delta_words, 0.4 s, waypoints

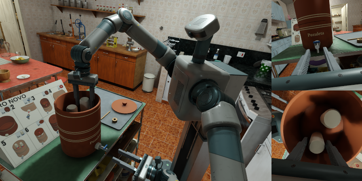R -217 443 649, 0 100 0, -99 0 12, 64. L -24 643 511, -91 -1 42, 42 0 91, 44. Base. Camera 1543, 5 46 89, 99 -10 0

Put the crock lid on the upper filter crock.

R right 4 up 69 away 6 ccw 1 L right 0 B500500500
